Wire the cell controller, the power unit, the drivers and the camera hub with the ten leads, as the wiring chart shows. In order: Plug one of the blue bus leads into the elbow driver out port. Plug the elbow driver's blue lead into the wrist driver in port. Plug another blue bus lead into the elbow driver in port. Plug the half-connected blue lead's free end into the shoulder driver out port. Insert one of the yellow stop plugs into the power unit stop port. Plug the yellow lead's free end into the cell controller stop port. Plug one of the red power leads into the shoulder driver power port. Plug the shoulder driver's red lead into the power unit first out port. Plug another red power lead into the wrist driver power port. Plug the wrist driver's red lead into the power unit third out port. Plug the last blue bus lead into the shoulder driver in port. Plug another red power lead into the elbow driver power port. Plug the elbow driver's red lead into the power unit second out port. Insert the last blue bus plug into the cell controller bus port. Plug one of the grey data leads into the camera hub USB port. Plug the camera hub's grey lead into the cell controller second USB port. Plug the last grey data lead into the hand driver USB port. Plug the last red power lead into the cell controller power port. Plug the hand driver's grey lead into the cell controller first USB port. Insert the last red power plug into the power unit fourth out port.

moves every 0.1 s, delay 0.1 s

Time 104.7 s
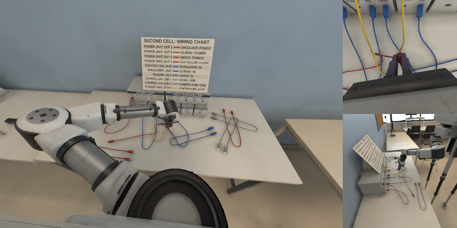C549 R491644356496594535599500511012e420561290 E505549

R504511547501514500500e510512520
R502513538501506500500e511514520
R501513530e510512517
R500509521
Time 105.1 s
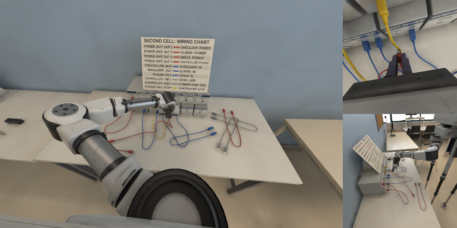C549 R493649373503594535600500492012e425565298 E505549

R500506514
R499503507
R499501504500500500500
hold
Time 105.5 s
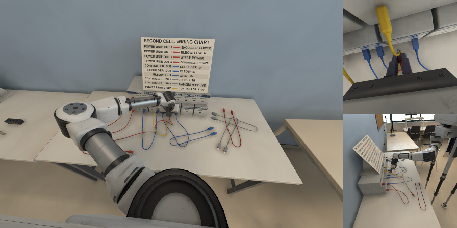C549 R493651379503593536600500492012e427568302 E505549

hold
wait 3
R500501501
R501502502
R502503504
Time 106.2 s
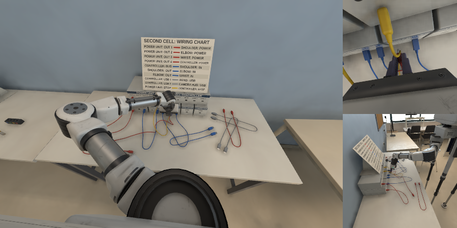C549 R493651379503593536600500492012e427568302 E505549

R502503505
R502503505
R502503504500501500500
R502502504
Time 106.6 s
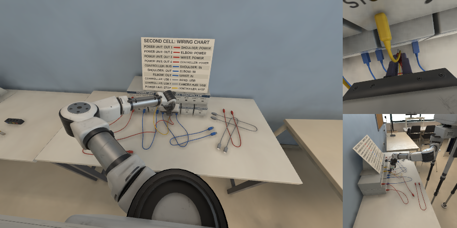C549 R494652381503593536600500492012e428569304 E505549

R501501505
R501501506
R501501506
R501500506
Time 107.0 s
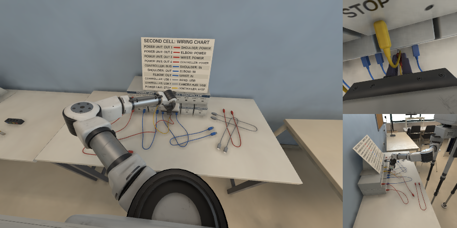C549 R494653383503593535600500491012e429570305 E505549

R500500507
R500500508
R501500509
R501500511
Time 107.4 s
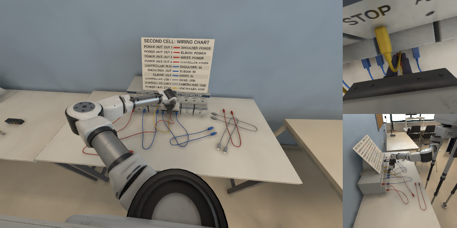C549 R494653384503594534600500491012e430571306 E505549

R501500512
R501500512e504498504
R500501501500500500500
R500501501502500500500
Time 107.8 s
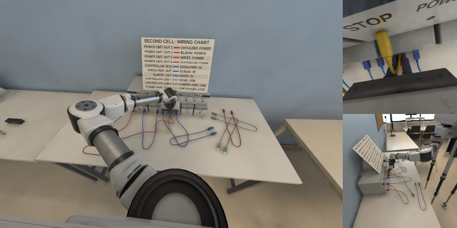C549 R494653385503594533600500491012e431570308 E505549

hold
hold
hold
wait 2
R500500503502500499500
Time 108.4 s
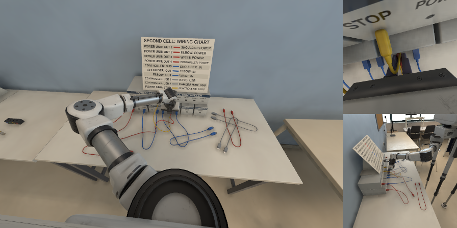C549 R494653385503594534600501491012e431570307 E505549

R500500505503500499500
R501500507
R501500509
R501500510
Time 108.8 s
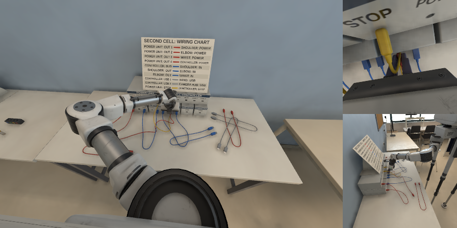C549 R494653385503594535600500491012e430570307 E505549

R501500512
R501500513
R501500515
R501500516
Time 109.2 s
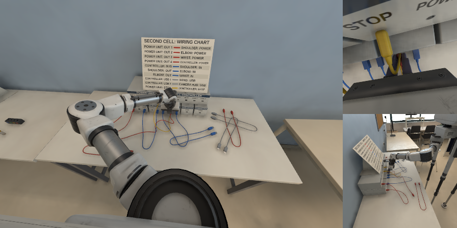C549 R494653385503594533600500491012e431570308 E505549

hold
R500502501500500500500
hold
hold
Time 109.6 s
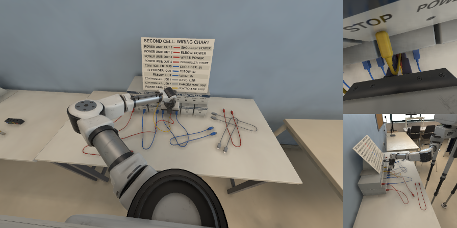C549 R494652385503595532600500491012e431570307 E505549

hold
hold
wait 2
R500502500
R500502498
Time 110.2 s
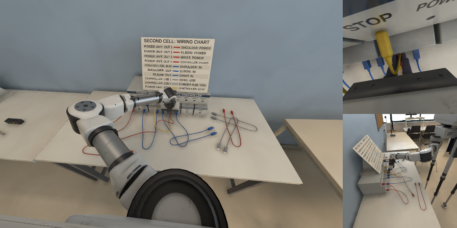C549 R494652385503594533600500491012e431570307 E505549

R500502494
R500501491
R499499489500500500500
R499498492
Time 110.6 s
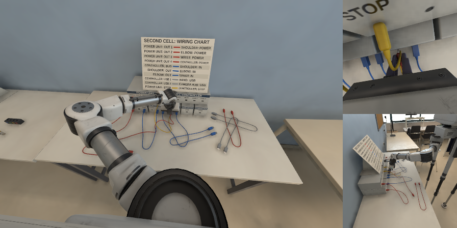C549 R494652382503594534600500491012e429570305 E505549

R500497494501500499500
R500497496502500499500
R500498497
hold
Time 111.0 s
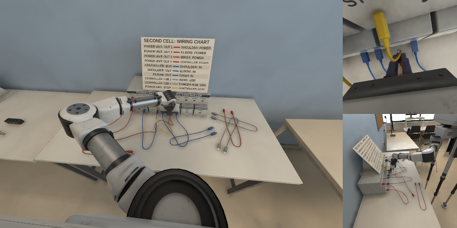C549 R494651380504593535600500491012e428570303 E505549

R500500500
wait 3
R500500501
R500501503499499501500
R500502504e505498506
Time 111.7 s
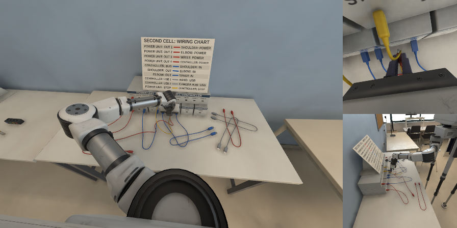C549 R494651380503593535600500491012e428570303 E505549

R501503504498499500500e504499505
R500502505e504498504
R500502505e504500504
R500500506e503500503
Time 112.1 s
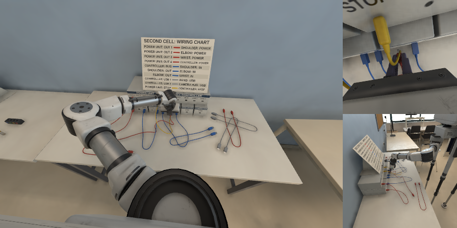C549 R494652382503594533600500492012e429569305 E505549

R501500506e502502503
R501500506
R500499507
R500499508
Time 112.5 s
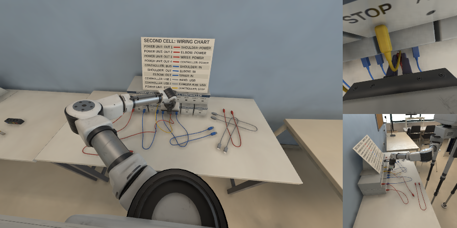C549 R494653384503594533600500492012e430570306 E505549

R500500509
R500500511
R501500512
R501500512
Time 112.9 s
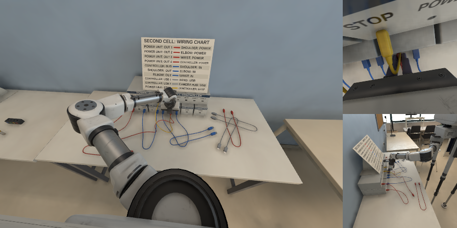C549 R494653385503595532600500492012e431570308 E505549

R500501501501500500500
R500501501502500500500
hold
R500500502
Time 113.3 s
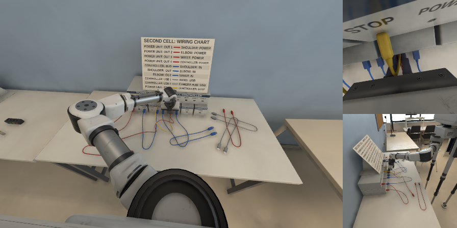C549 R494652385502595532600500492012e431570307 E505549

hold
hold
R500500502502500500500
R500499504503500500500
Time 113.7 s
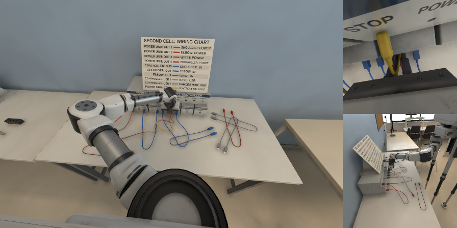C549 R494652385502595532600500492012e431570307 E505549

R500499505503500500500
R500499506503500500500
R500499508
R500499509
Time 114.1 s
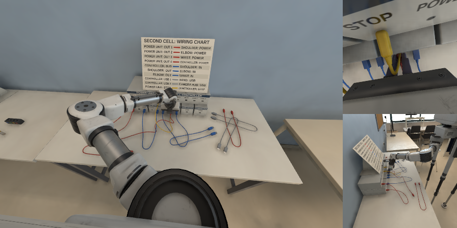C549 R494653385502594534600500492012e431571307 E505549

R500499510
R501499512
R501499513
hold
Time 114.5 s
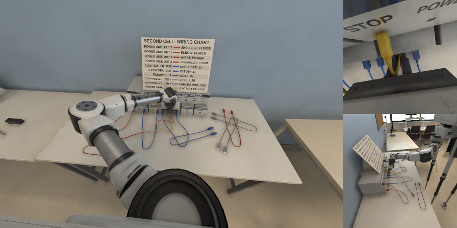C549 R494653385502595532600501492012e431571308 E505549

hold
R500499511
R500499509
R500499505
R500499501
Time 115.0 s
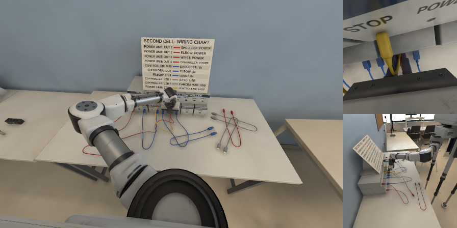C549 R494653385502595533600501492012e431571308 E505549

R499499496e496496495
R499498491
R499497489
R499495490
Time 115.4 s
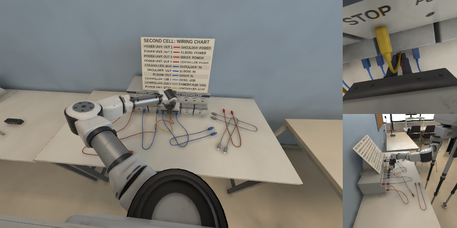C549 R494653382502594535600500492012e429570304 E505549

R499496493
R499497495
R499497496
R499497497
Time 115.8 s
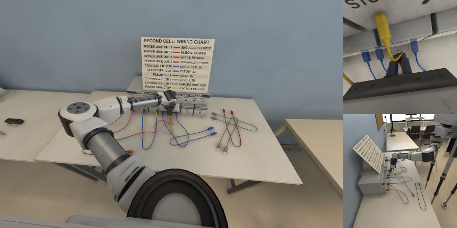C549 R494651380502593536600500492012e428569303 E505549

hold
R500499499
hold
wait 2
R496500499
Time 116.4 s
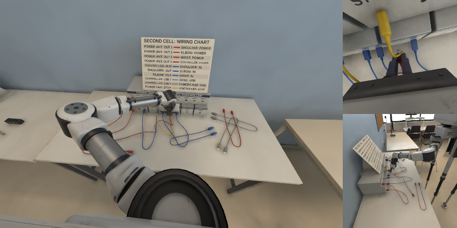C549 R494650379502593535600500492012e427568303 E505549

R492499497
R488499495
R487499495
R490500499
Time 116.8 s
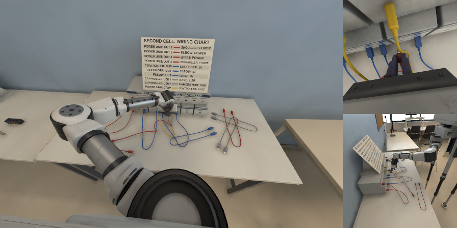C549 R489650377502593536600500492012e425568299 E505549

R494500505
R498501507e503499504
R500501506e503499504
R500501504e502498502
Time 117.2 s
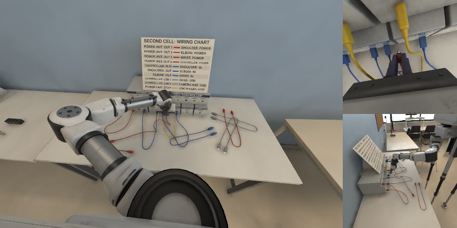C549 R488650379502594535600500492012e425568299 E505549

hold
hold
hold
hold
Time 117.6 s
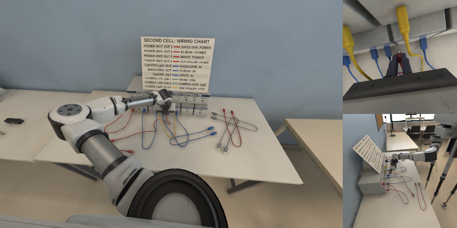C549 R488649380502593536600500492012e425567300 E505549

hold
R504500499
R507500499
R511500499
R512500499
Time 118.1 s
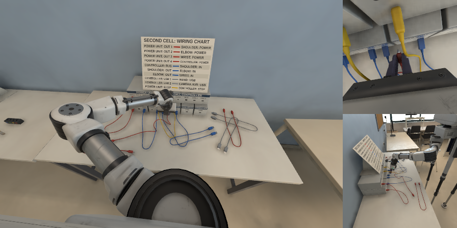C549 R490650380502593535600501492012e426567300 E505549

R510500499
R507500499
R504500499
hold
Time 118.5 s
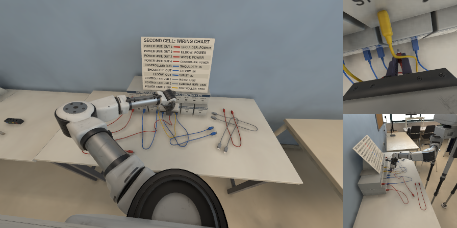C549 R493650379502593535600501492012e427568302 E505549

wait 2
R501501501
R502503503
R502504504499501500500
R502504504
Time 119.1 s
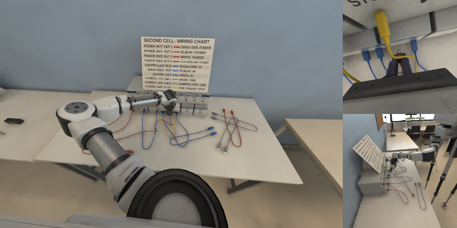C549 R494650380502593535600500492012e428568303 E505549

R502503503499500499500
R503503503
R502502505499500500500
R501502506
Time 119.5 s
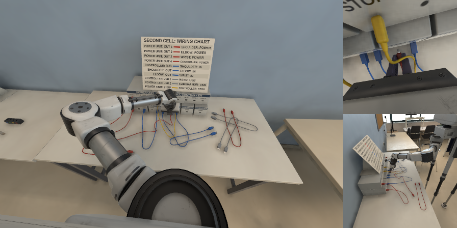C549 R495651381503594534600500492012e429569305 E505549

R501501506
R500500505
R500499506
R500499508
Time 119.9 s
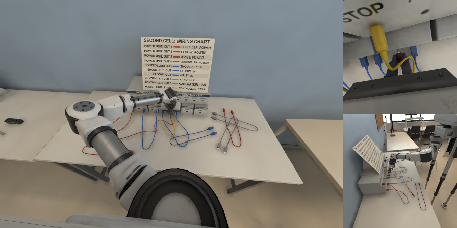C549 R495652383503594533600500491012e430570306 E505549

R500500510
R501500512e504498504
R500501501500500500500
R500500501502500500500
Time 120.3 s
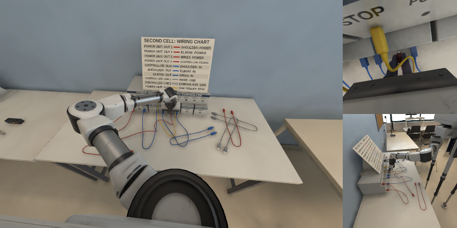C549 R495652384503595531600500491012e431570308 E505549

hold
hold
R500500502
hold
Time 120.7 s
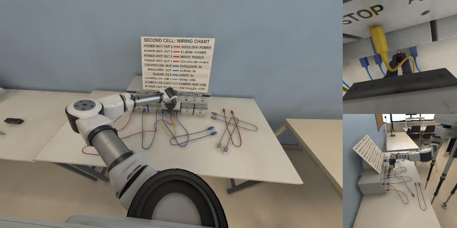C549 R495652383503595532600500491012e431569307 E505549

R500500502
R500499501502500499500
R499499500
R499499497
R498498495
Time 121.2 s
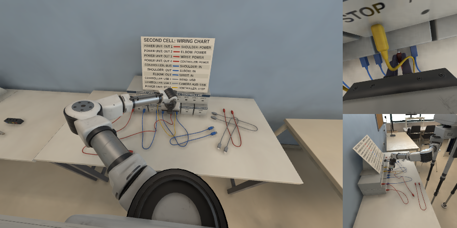C549 R495651383503594534600499491012e430569306 E505549

R498497494
R498496494
R498496494
R497497496
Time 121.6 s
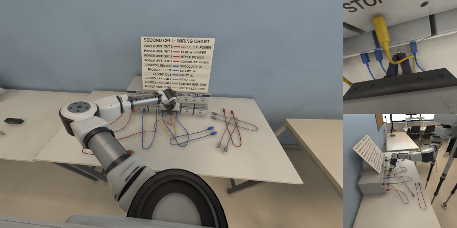C549 R494650380504594534600499491012e428569304 E505549

hold
R500499499
hold
hold
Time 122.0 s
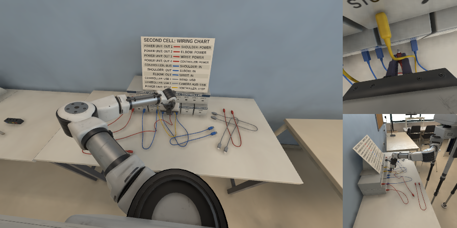C549 R494649379504594534600499491012e428568303 E505549

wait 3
R499501501
R500502502
R500503503
R501503503
R500504503
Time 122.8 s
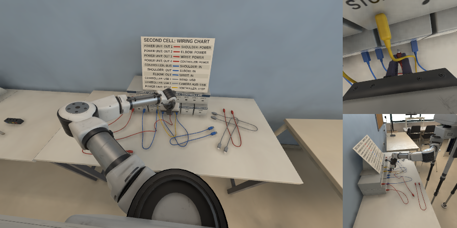C549 R494650380503594534600499491012e428569303 E505549

R500504503499500501500
R500503504
R500501505
R501501505
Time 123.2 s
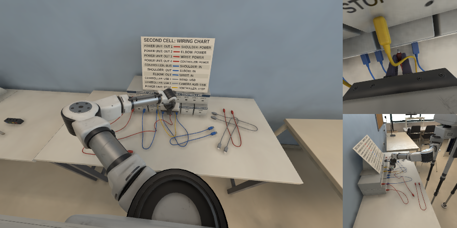C549 R494652382503594533600500491012e429570305 E505549

R501500506
R501500506
R500500506
R500500507
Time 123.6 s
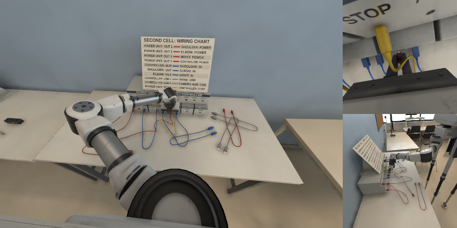C549 R494652383503595532600500491012e430570306 E505549

R500500509
R500500510
R500500511
R501500512
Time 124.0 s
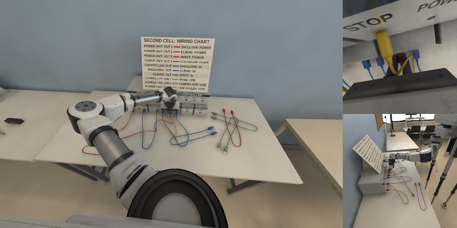C549 R494652385503595531600500491012e431571307 E505549

hold
R500500509
hold
hold
R500500505
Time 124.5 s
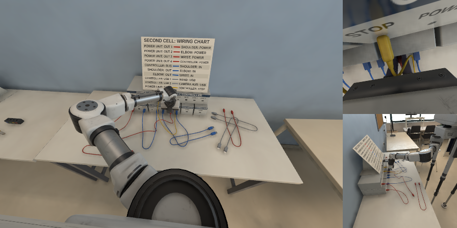C549 R494652386502595531600500491012e431571308 E505549

R500500502
R500500501
hold
hold
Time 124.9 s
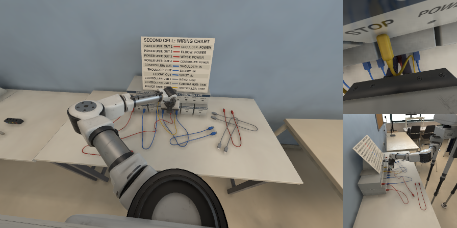C549 R494652385503595532600500491012e431571307 E505549

R500500501501500500511
hold
hold
hold
R500499498
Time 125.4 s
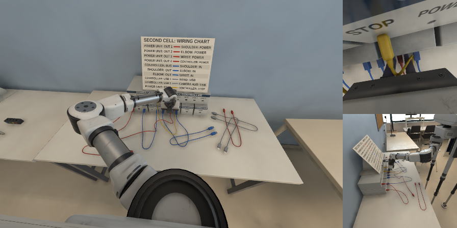C549 R494652385503594533600500491022e431571307 E505549

R499496495
R499490489
R498484481e491485487
R497480470500498500503e488482482
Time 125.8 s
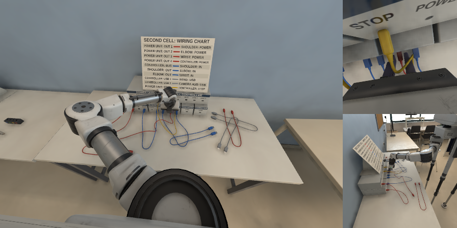C549 R494650383503594533600500492023e429570305 E505549

R496478460500496500500e485480476
R496480451500490499500e484480472
R495486442500482499500e486482472
R489492439500474500500e487487473
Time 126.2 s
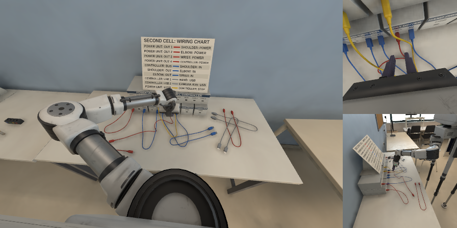C549 R493642368501594534600500498026e424562296 E505549

R481497442500468500500e488491474
R468500453500465500500e487494471
R453501467500464500500e485496465
R439502479499464500500e485497460
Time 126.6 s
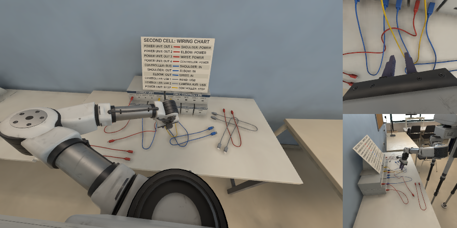C549 R485639345487594532592499539026e418557284 E505549

R431502486499464500500e486499458
R427502490500464501500e489499460
R427502491500464501500e491500463
R427501491500464501500e494500468
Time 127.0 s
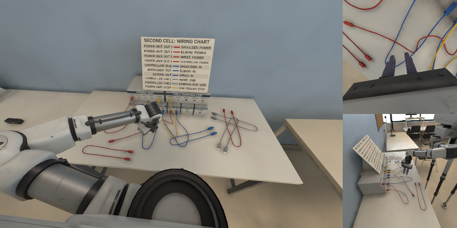C549 R459640338473594521561499580026e412557267 E505549

R428501491500464501500e495502473
R428501491500464501500e497502479
R430502491500465501500e497503483
R437504491500469501500e498505490
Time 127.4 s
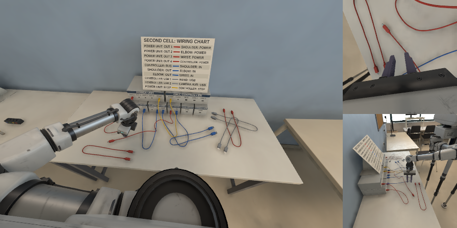C549 R429641334465594505513500599026e410558255 E505549

R450509493500476501500e498508496
R466513496500484501500e498509500
R482514498500491501500
R493511499
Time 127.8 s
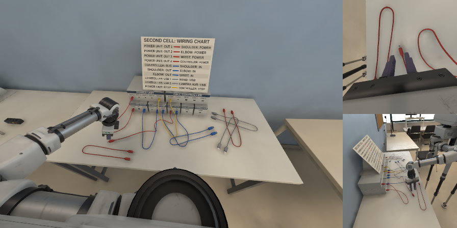C549 R406645331465593491475500597026e409562253 E505549

R499506500500499500500
R500503500
R500501501
hold
